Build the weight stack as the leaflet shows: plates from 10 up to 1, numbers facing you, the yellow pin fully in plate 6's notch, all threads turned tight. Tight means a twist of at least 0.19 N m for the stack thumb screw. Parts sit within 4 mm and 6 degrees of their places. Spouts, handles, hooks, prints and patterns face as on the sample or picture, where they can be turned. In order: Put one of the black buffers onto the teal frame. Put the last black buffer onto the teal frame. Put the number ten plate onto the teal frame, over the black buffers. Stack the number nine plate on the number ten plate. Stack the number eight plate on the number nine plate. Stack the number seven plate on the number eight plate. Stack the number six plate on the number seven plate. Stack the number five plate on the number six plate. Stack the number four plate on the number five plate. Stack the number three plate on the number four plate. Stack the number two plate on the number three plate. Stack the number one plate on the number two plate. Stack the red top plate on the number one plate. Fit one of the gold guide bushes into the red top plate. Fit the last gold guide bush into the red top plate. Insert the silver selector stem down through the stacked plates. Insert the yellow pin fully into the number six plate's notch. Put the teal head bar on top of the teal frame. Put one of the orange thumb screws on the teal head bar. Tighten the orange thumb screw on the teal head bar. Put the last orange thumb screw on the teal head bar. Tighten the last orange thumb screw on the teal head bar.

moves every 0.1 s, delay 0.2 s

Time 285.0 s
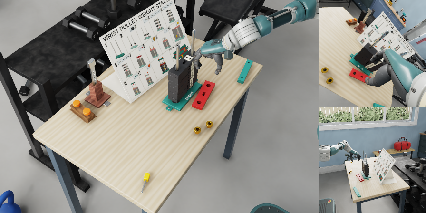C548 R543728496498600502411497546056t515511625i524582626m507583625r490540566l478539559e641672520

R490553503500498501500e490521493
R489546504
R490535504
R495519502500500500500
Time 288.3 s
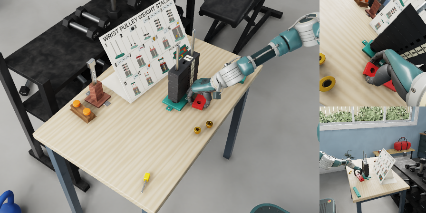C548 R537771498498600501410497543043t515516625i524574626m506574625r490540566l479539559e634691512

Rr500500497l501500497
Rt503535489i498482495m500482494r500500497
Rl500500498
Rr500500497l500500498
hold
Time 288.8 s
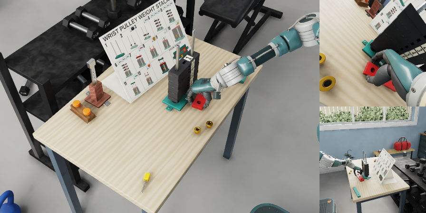C548 R537771498498600501410498543040t515519624i524573625m507573625r490540561l479540555e634691512

R502499498i498482496r500501497l500501498
R507499496
R512498494
R511499495r500501498l500501498
hold
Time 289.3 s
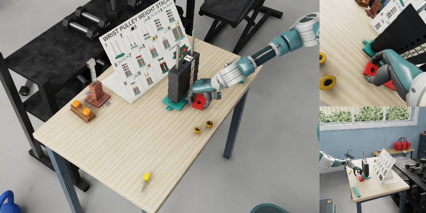C548 R539771497498600501410497543040t514519624i524573625m507574625r490540558l478541553e636691513

R501499499500500500500
Rt507534489r499502499
Rt505526493i499487497m499486495r500501500
Rt501509499i500495499m500495499
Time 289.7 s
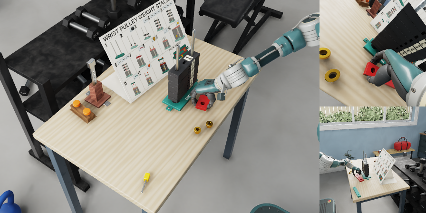C548 R541771497497600501410497543040t513519624i524573625m507574625r490541556l478541551e637691513

Rt499500500i500501500m500501500r500499500
Rt499499500r500499500
Rt499499500i499502500m500502500
R500499499t500499500i500502500m500502500
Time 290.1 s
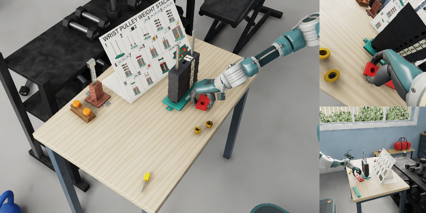C548 R541771497497600501410497543043t513516624i524574625m507575625r490542556l478541551e637691513

Rt500495500i500505500m500505500r500500502l500499501
Rt501493500i500507500m500507500r500500504l500499503
Rt502496500m499505500r500499503
Rm499502500r500499506l501499505
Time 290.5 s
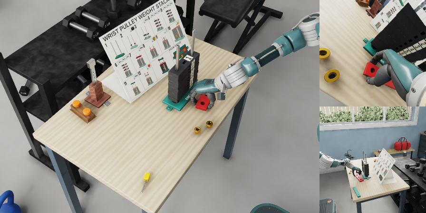C548 R541771497497600501410497543053t513512625i524579626m507580626r490541558l478541552e637691513

Rt501501500
Rt501501500r500500504l500500503
Rr500500502l500500502
Rr500500502l500500502
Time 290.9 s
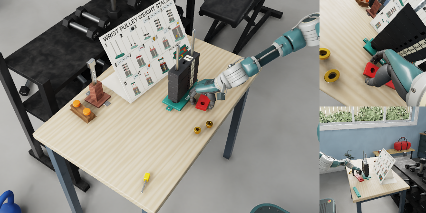C548 R541771497497600501410497543057t515511624i524582625m506583625r490540564l478540557e637691513

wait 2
R500497499l500499501
R501487500
R503476504501499500500
R508471516503496499500
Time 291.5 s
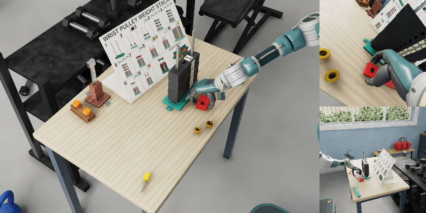C548 R541768497497600501410497543057t515511625i524582625m506583625r490540566l478539560e637690513

R512471527506493497500
R512476530506494497500e515474510
R509481525504496498500e512479507
R505489514e507488504
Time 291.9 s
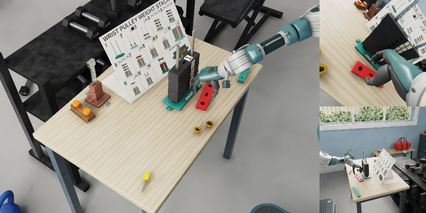C548 R545758507500600507407497536057t515511625i524582625m506583625r490540566l478539560e643681517

hold
hold
hold
R501513499500501500500
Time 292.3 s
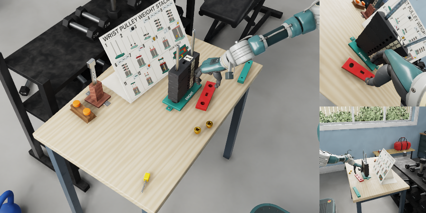C548 R546755511501600509406498534057t515511625i524582625m506583625r490540566l478539560e645678518

R502526499500502500500
R502531498500502500500
R501526498
R501522499
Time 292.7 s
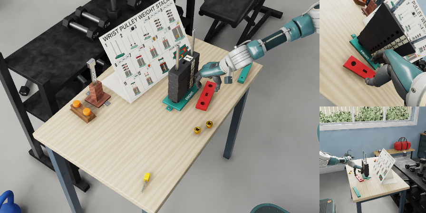C548 R547764511501600508407498536057t515511625i524582625m506583625r490540566l478539560e643682517

R501517499
R501510499500501500500
hold
hold
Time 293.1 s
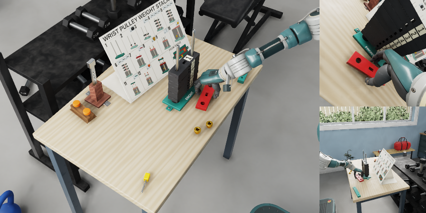C548 R547771511501600508407498537057t515511625i524582625m506582625r490540566l478539560e642686515

Rt500503500i500497500m500497500
Rt500505500i500495500m500495500
Ri500495500m500495500
Rt500504500i500495500m500495500
Rt500504500i500495500m500495500
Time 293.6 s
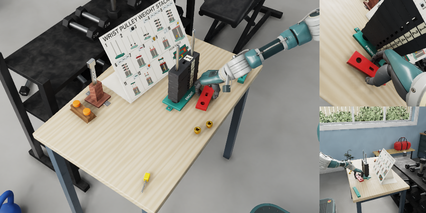C548 R547771511501600508407498537048t515515625i524578626m506578625r490540566l478539560e642686515

Rt500504500i500498500m500499500
R500499498t500504500i499500500
Rt501511498i499494499m500493498r500500499l501501499
Rt502524494i499486497m500486496r500500497l501500497
Rt503533490i499481496m499482494l501500497
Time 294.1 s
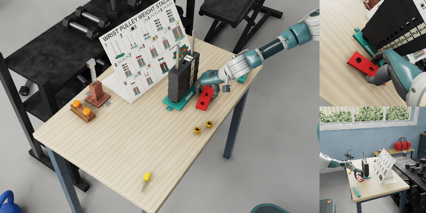C548 R547771511501600508407498537041t515519624i524575625m506575625r490540565l479539558e642686515

Rr500500497l501500497
Rt503533489i498481495m499482494r500500497l501500497
hold
Rr500500497l500500498
hold
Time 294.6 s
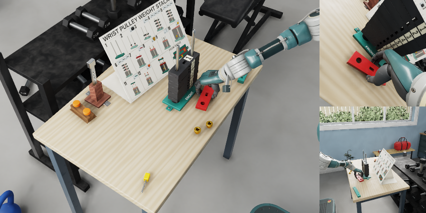C548 R547771511501600508407498537040t515519624i524574625m506574625r491540560l479539554e642686515

R500497499r499501497l500501498
R500489499
R500477499e504487505
R500462499501500501500t503534489i498482496r500501499l500501499e506479508
R501450498
